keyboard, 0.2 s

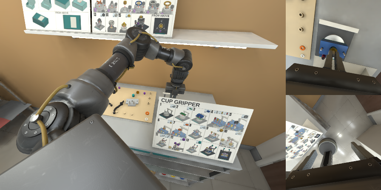R 538 262 66, 0 100 0, 72 0 -69, 110. L 195 514 491, 0 100 0, 99 0 -16, 9. Base. Head 44 44. Camera 638, 0 70 72, 100 0 0

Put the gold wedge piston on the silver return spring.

L> a1 f2 x8
